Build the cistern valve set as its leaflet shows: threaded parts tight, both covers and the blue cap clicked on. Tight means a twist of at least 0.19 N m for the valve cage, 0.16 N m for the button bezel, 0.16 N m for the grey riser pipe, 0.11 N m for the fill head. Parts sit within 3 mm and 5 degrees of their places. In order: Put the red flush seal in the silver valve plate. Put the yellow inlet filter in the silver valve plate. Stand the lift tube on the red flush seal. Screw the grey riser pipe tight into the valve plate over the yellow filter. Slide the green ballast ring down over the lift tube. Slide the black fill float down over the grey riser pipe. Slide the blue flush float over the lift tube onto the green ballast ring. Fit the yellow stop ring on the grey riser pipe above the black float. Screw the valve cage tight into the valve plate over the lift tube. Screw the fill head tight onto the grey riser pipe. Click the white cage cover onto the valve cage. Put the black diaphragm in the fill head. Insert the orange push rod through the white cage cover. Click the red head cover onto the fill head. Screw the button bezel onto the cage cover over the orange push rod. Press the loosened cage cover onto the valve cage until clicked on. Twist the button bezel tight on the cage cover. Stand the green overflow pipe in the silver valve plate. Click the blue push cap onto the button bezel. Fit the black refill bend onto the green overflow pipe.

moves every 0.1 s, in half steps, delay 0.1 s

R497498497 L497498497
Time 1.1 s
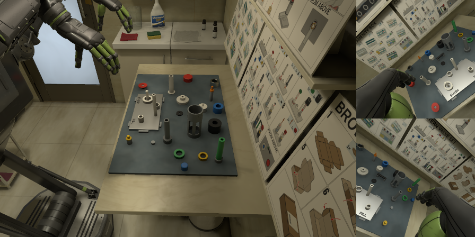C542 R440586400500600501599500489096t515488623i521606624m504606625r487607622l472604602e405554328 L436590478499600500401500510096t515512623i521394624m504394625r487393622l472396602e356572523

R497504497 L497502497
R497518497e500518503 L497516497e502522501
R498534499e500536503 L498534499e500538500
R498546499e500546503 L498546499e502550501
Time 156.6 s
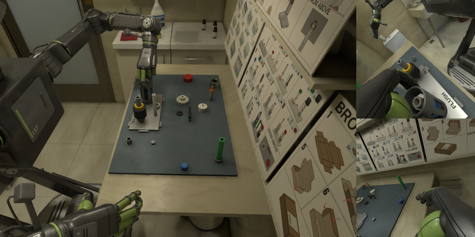C542 R462625317501557582600500498096t515488623i521606624m504606625r487607622l472604602e365607255 L464638460500600501518499598051t517488624i524422625m506422625r490457556l478458551e405596515

L499500502500504500500t495489499m501506499
L499500502502520501500t495487498i500507499m501507499
L499498502502536501500
L500498500499530502500t494487498
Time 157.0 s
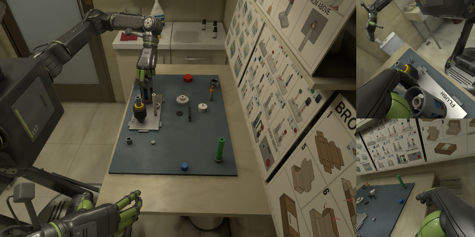C542 R462625317502557582600500498096t515488623i521606624m504606625r487607622l472604602e365607255 L464638460500600502531498595050t517487624i524422625m506422625r490457556l478458551e408595513

hold
L500498500500504500500
hold
Lt494490499i499505500m501506499
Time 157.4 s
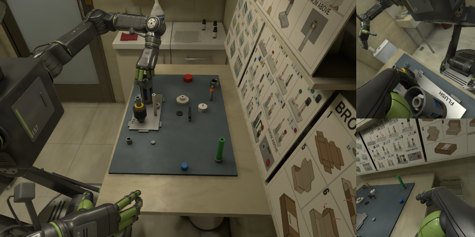C542 R462625317501557582600500498096t515488623i521606624m504606625r487607622l472604602e365607255 L464638460499600501536499593051t517488624i524422626m506422626r490457556l478458551e410595513

Lt498496500i500502500m500502500
L499498502500500500500t500501500i500499500m500499500
Lt500503500i500497500m500497500
L499496502500502500500t500505500i500495500m500495500
L500480500t499508500i500490500m500490500r500501502l500501501
L500462500500500500500t498505500i500493500m500493500r500502506l501502505
L503450500500486500500t498502500r500502504l500502504
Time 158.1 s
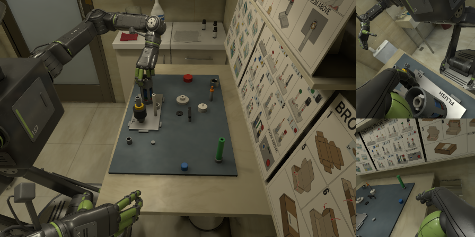C542 R462625317501557582600500498096t515488623i521606624m504606625r487607622l472604602e365607255 L464635460499600501536499593065t517494625i524414626m506414626r490458557l478459551e410594512

L508448499500468500500r500503504l501502506
L525462494500450500500r500502504e483486505
L543484491500440500500l501500504e487488503
L554500490498436499500l500500502e494492501
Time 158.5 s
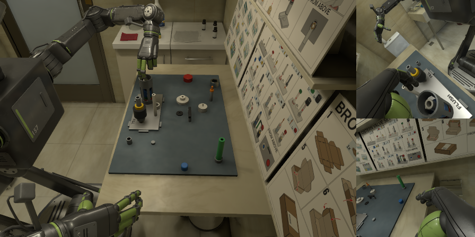C542 R462625317501557582600500498096t515488623i521606624m504606625r487607622l472604602e365607255 L468626459499600501508499600068t515495625i524412626m506412626r490461563l479461558e408591513

L557508490498436499500r500499502
L557512490500436500500l500500501
L556514488500436500500
L556516488500436497500
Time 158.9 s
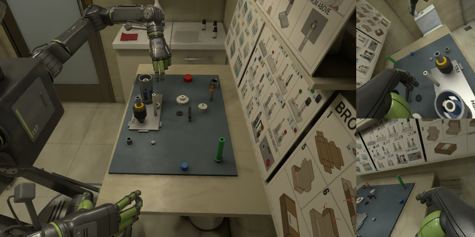C542 R462625317501557582600500498096t515488623i521606624m504606625r487607622l472604602e365607255 L481628456499600501461499592068t515495625i524412626m506412626r490460565l478461559e408590512

L556516488500436497500e509480489
L554518487500436500500e514472483
L554520487501434498500e522470476
L553524489501434498500e527474473
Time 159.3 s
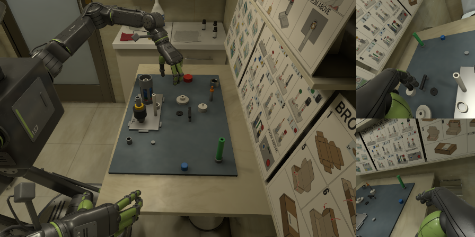C542 R462625317502557582600500498096t515488623i521606624m504606625r487607622l472604602e365607255 L493632454499600500422499563068t515495625i524412626m506412626r490460566l479461560e412585508

L553524489501436498500e535482469
L552526490501436498500e545496467
L552528490501436498500e550492458
L550530489500436500500e554486446
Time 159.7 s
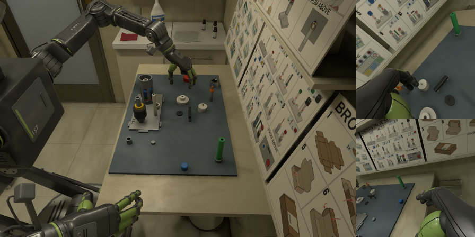C542 R462625317501557582600500498096t515488623i521606624m504606625r487607622l472604602e365607255 L505638451500600500402500519068t515495625i524412626m506412626r490460566l479461560e421582501

L550532489501434498500e559488437
L550530489503434500500e563506435
L549532490503436500500e564516431
L548532492503438500500e560516422
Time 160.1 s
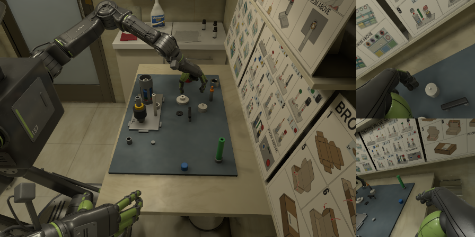C542 R462625317502557582600500498096t515488623i521606624m504606625r487607622l472604602e365607255 L516644448500600500405500470068t515495625i524412626m506412626r490460566l479461560e434583487

L545528492501442498500e555518419
L531528494500450500500e545520428
L518528497500458500500
L508520499501470498500
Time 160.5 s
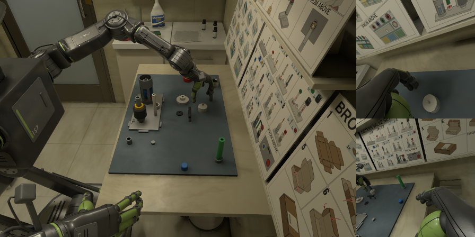C542 R462625317501557582600500498096t515488623i521606624m504606625r487607622l472604602e365607255 L525651446499600501424500434068t515495625i524412626m506412626r490460566l479461560e443587472

L502514501501482498500
L500508503500492500500
L497502503
hold
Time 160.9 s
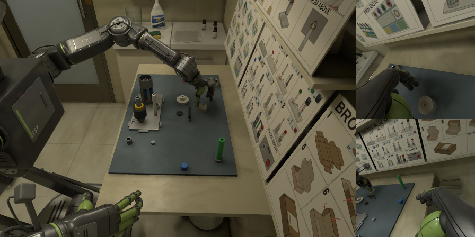C542 R462625317501557582600500498096t515488623i521606624m504606625r487607622l472604602e365607255 L526654446500600501433501426068t515495625i524412626m506412626r490460566l479461560e445588469

hold
hold
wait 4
L497508503t500495500i500504500m500505500
L497520503
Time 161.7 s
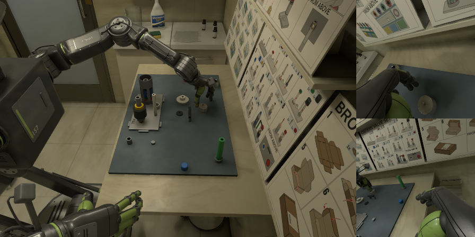C542 R462625317501557582600500498096t515488623i521606624m504606625r487607622l472604602e365607255 L526655446500600501433501426066t515494625i524413626m506413626r490460566l479461560e445589469

L497532500i500504500m500505500
L497536500t500496500i500504500m500505500
L497530500t500496500i500504500m500505500
L499520502t500496500i500505500m500505500
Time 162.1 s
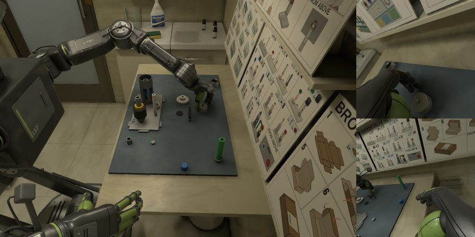C542 R462625317501557582600500498096t515488623i521606624m504606625r487607622l472604602e365607255 L525662446500600501433500426054t515488625i524418626m506420626r490460566l479461560e446592469

Lt500496500i500505500m500506500
L497500503t500496500i500505500m500506500
Lt500496500i500506500m500506500
Lt500496500i500506500m500506500
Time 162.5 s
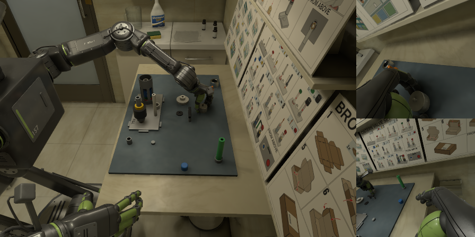C542 R462625317501557582600500498096t515488623i521606624m504606625r487607622l472604602e365607255 L525663446500600501433501426043t515484625i524425626m506427626r490460566l479461560e446593469

L499498502t500496500i500506500m500506500
Lt500496500i500506500m500506500
Lt500495500i500506500m500506500
Lt500499499i500502499m500502499
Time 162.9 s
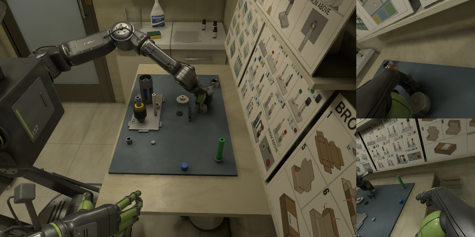C542 R462625317501557582600500498096t515488623i521606624m504606625r487607622l472604602e365607255 L525663446500600501433501426035t515481625i524431626m506432626r490460566l479461560e446593469

Lt500494499i499503499m500503498l500500499
Lt500489498i499504499m500504498r500500497l501500497
Lt501486498i499505499m500505498
Lr500500497
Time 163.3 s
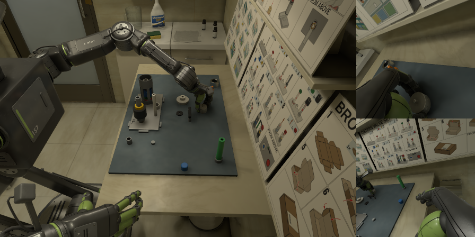C542 R462625317501557582600500498096t515488623i521606624m504606625r487607622l472604602e365607255 L525663446500600501433501426034t515481624i524431626m506432625r490460563l479461557e446593469

L499494502i499506499m500506498r500500497l501500497
L496478502500498500500
L493456499r500500497e494474498
L478432495500496500500r500500497l500500498e486458504
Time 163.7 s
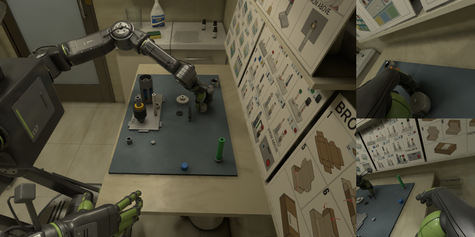C542 R462625317501557582600500498096t515488623i521606624m504606625r487607622l472604602e365607255 L525659446500600501434501425033t516480624i523431626m506432625r491460560l479461555e446590469

L460416489500494500500e478448511
L447410486500494500500e473444514
L439412484500494500500t500487498r499499498l500499498e470444515
L427422479500494500500e467446515
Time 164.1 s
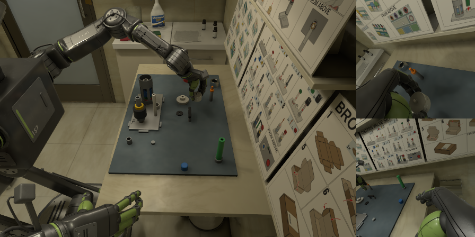C542 R462625317501557582600500498096t515488623i521606624m504606625r487607622l472604602e365607255 L515640443500600501437501422033t516480624i523431626m506432625r490460558l479461553e440578472

L418436475499494502500
L409452473500494503500
L403462471500494503500r500498499l500499499
L399474470499494502500e472466509
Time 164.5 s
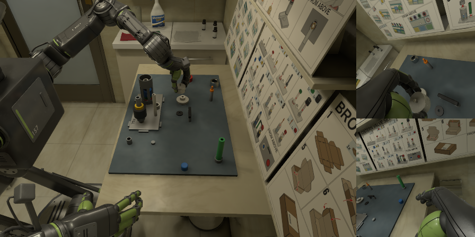C542 R462625317501557582600500498096t515488623i521606624m504606625r487607622l472604602e365607255 L496629437500600502440502420033t515480624i523431626m506432625r490459557l479460551e433569476

L396480470499492502500e473466504
L396484470500492503500e476470498
L397484468500494503500
L405486472499494502500
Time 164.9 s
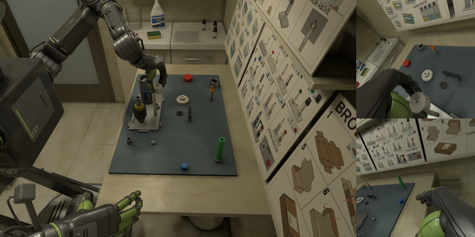C542 R462625317501557582600500498096t515488623i521606624m504606625r487607622l472604602e365607255 L474625430501600502444502417033t515480624i523431626m506432625r490458556l478459551e427562476

L416492476499494502500
L446508484
L475520493500498503500
L491516498
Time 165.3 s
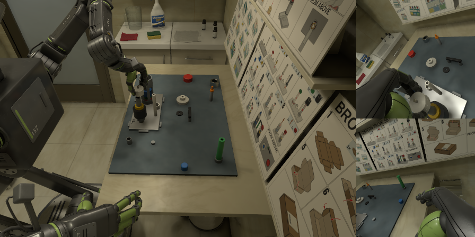C542 R462625317502557582600500498096t515488623i521606624m504606625r487607622l472604602e365607255 L462626426501600502447502415033t515480624i523431626m506432625r490458556l478459551e426560475

hold
hold
hold
L496500502498500499500
L496502502497500497500
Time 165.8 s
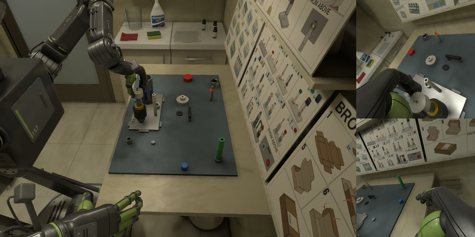C542 R462625317501557582600500498096t515488623i521606624m504606625r487607622l472604602e365607255 L461627426500600501447501415033t515480624i523431626m506432625r490458556l478459551e426561475

L496504502495500496500
hold
L497500500498500499500
hold
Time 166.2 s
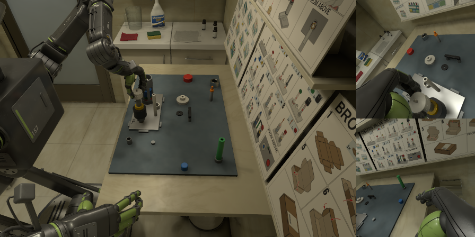C542 R462625317501557582600500498096t515488623i521606624m504606625r487607622l472604602e365607255 L461628426502600499447500415033t515480624i523431626m506432625r490458556l478459551e426561476

hold
hold
L499500504497500500500
L499502504
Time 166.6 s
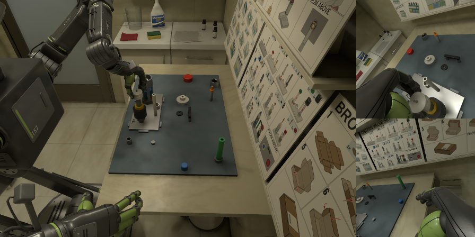C542 R462625317501557582600500498096t515488623i521606624m504606625r487607622l472604602e365607255 L461628425502600499447500415033t515480624i523431626m506432625r490458556l478459551e426561476

L497506503
L499510502
hold
hold
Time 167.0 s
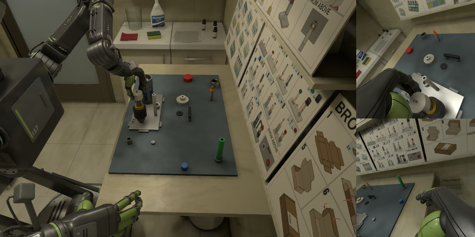C542 R462625317501557582600500498096t515488623i521606624m504606625r487607622l472604602e365607255 L461630425502600498447499415033t515480624i523431626m506432625r490458556l478459551e426562476

hold
hold
L497504503
L499508502
hold
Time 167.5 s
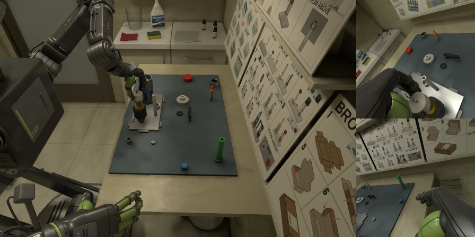C542 R462625317501557582600500498096t515488623i521606624m504606625r487607622l472604602e365607255 L461631425502600498447499415033t515480624i523431626m506432625r490458556l478459551e427562476

hold
L500500503500544500500e485504531
L500500503500588500500
L500500503498604499500
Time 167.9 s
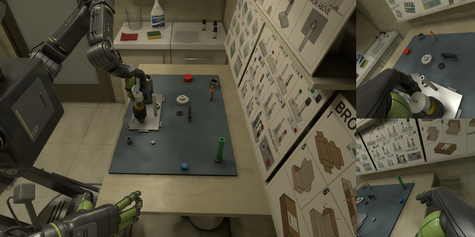C542 R462625317501557582600500498096t515488623i521606624m504606625r487607622l472604602e365607255 L461631425501600498429499429033t515480624i523431626m506432625r490458556l478459551e424564484

L500502503500606500500e456552596
L500500500500606500500
L500500500500606500500
L500502500499600502500e459564567
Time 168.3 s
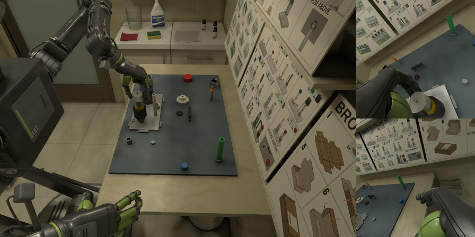C542 R462625317501557582600500498096t515488623i521606624m504606625r487607622l472604602e365607255 L461631425498600499400498500033t516480625i523431626m506432625r490458556l478459551e415577503

L499502502499594502500
L497500500498592499500
L499500502498590499500i500507498m500506499r500499500l500499500
L499502502499590502500e518552507
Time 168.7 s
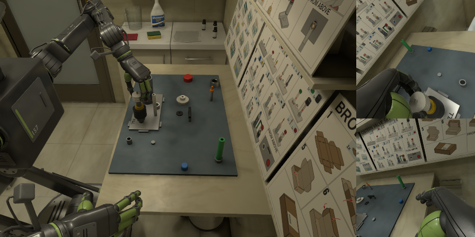C542 R462625317502557582600500498096t515488623i521606624m504606625r487607622l472604602e365607255 L461631425497600501425497566033t516479625i523431626m506432625r490458556l478459551e411587510

L497502500500596503500e541564494
L497502500500600503500
L497502500499604502500
L496500502499606502500
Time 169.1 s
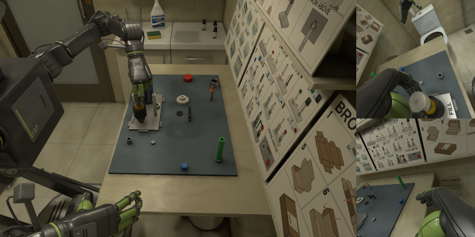C542 R462625317502557582600500498096t515488623i521606624m504606625r487607622l472604602e365607255 L461632424497600503487496599033t516479625i524431625m506432626r490457556l478458551e421597506

L496500502500608503500
L496502502500608503500e570508433
L496502502500606503500e562494429
L496500502502592501500
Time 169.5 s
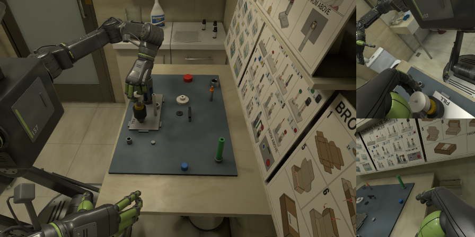C542 R462625317502557582600500498096t515488623i521606624m504606625r487607622l472604602e365607255 L461632424499600504563497578033t516479625i524431625m506432626r490457556l478458551e434599493

L496500502500554500500
L497500503e508496486
Le500492497
hold
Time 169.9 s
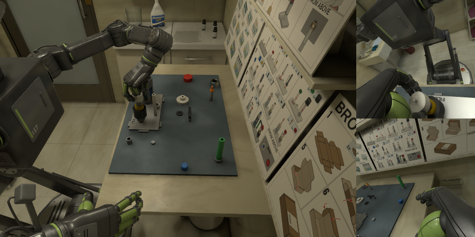C542 R462625317501557582600500498096t515488623i521606624m504606625r487607622l472604602e365607255 L460632424500600504585498552033t516479625i524431625m506432626r490457556l478458551e438598488

hold
L497500503502526501500t500492499i499504499m500504499
L496500502500542500500t500498500i500501500m500501500
L497500503500494500500t500502500i500498500m500499500
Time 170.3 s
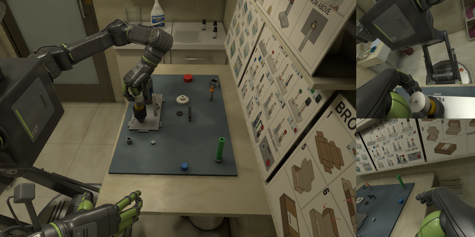C542 R462625317501557582600500498096t515488623i521606624m504606625r487607622l472604602e365607255 L460632424500600504591498541033t515480625i524431625m506432626r490457556l478458551e440598485

L499500504498432499500t500503500i500496500m500496500e464498551
L498500506497402497500t500506500i500493500m500491500r500500501l500500501
L498498506496396499500i500494500m500491499r500503503l500502503
L499496502496396499500t500501500i499496500m500494499r500502506l501503504e431494570
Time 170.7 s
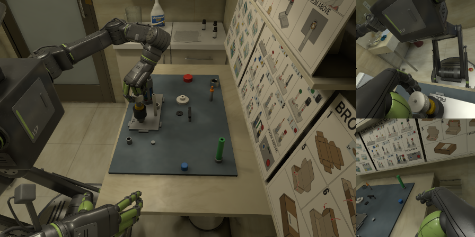C542 R462625317501557582600500498096t515488623i521606624m504606625r487607622l472604602e365608255 L460632425500600504569497573041t515483625i524427625m506428626r490457556l478458551e433598494

L500496500497396497500m500499500r500500505l501501503
L499496502498396496500t499497500m500501500r500500503l501502504
L497498500497396497500r500500502
L497496500497402497500r500500502l501502503
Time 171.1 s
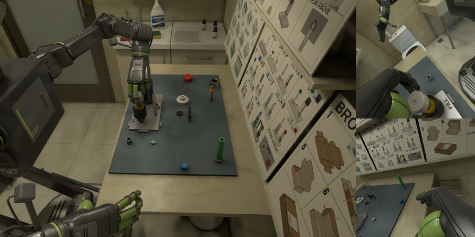C542 R462625317501557582600500498096t515488623i521606624m504606625r487607622l472604602e365608255 L461632425500600503488497599046t515484625i524423625m506423626r490459562l479461556e416596509

L499496502498408499500r500500502l500500502e467476515
L500498500498410499500r500500502
L500498500498410499500
L500500500500408500500r500501501l500499501
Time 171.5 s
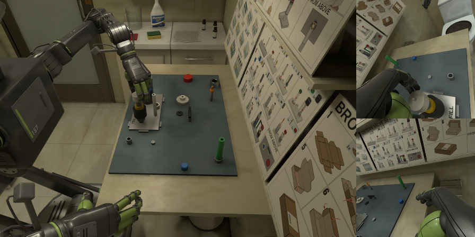C542 R462625317501557582600500498096t515488623i521606624m504606625r487607622l472604602e365607255 L461632425500600502426499568045t515483625i523423625m506423626r490459565l479462558e412591510

L502498501500404500500r500501501e533448460
L502498501500400500500
L502498501500398500500
L500498500501412498500e549444426
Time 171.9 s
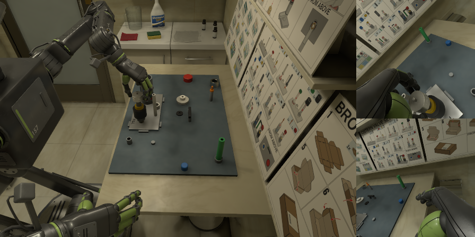C542 R462625317501557582600500498096t515488623i521606624m504606625r487607622l472604602e365607255 L461632425500600501400500502045t515483625i523423625m506423626r490460566l478461559e421580499

L499498502501452498500
hold
L499500504500498503500
hold
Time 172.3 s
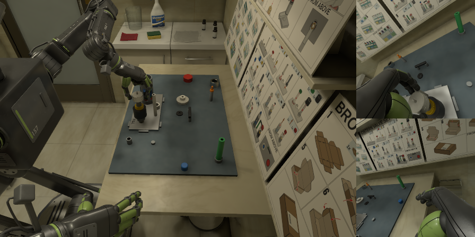C542 R462625317501557582600500498096t515488623i521606624m504606625r487607622l472604602e365607255 L461632425501600501404502471045t515483625i523423625m506423626r490460566l478461559e424576494

hold
hold
hold
hold
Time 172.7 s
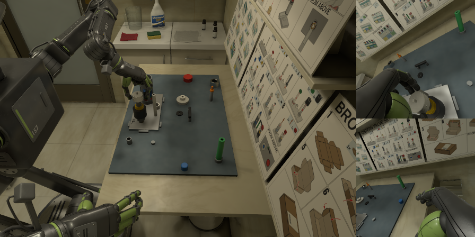C542 R462625317501557582600500498096t515488623i521606624m504606625r487607622l472604602e365607255 L461632425500600501404501471045t515483625i523423625m506423626r490460566l478461559e424576493

L499500502
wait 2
L499498502500468500500t500496500i500504500m500504500
L497498503500434500500t500494500i500505500m500505500
L500498500500424500500i500505500m500505500e525456428
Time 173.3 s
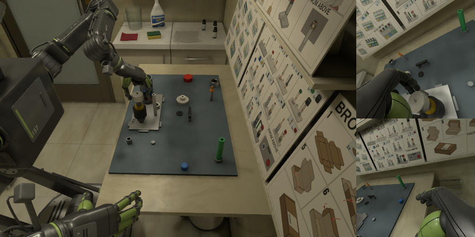C542 R462625317502557582600500498096t515488623i521606624m504606625r487607622l472604602e365607255 L461632425500600501410500456042t515481625i523425625m506425626r490460566l478461559e428573487

L500498500500424500500t500499500i500505500m500505500e507438424
L499498502501422498500i500505500m500505500e499436422
L499498504501434498500i500505500m500506500e494450434
L499498504500498500500t501495499i500501500m500501499
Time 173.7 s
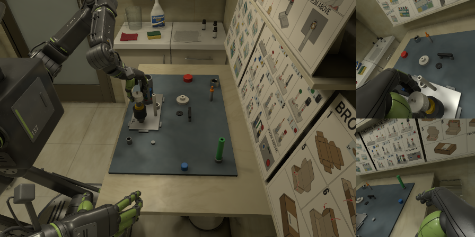C542 R462625317502557582600500498096t515488623i521606624m504606625r487607622l472604602e365607255 L461632425501600501449502414035t514480625i524430626m506430626r490460566l478461559e428561472

L499500502499564502500t501490498i500502499m500502498r500500499l501500499e476504545
L499500502499594502500t502485497i499503499m500504498r500500497l501500497
L499498502500600500500t501487498i499504499
L499498502498602499500i499505499m500505499r500500497
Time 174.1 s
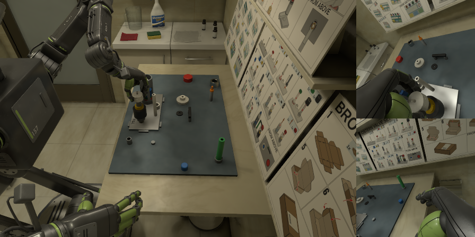C542 R462625317501557582600500498096t515488623i521606624m504606625r487607622l472604602e365608255 L461632425499600501417500445033t516478624i524431625m506430625r490460564l479461558e423565486

L499498502498602499500r500500497l500500498
L500498500498600499500l500500498
L500498500498598499500t499488497r500500497l500499498
L499500502498594499500r500500497l501499498e461560558
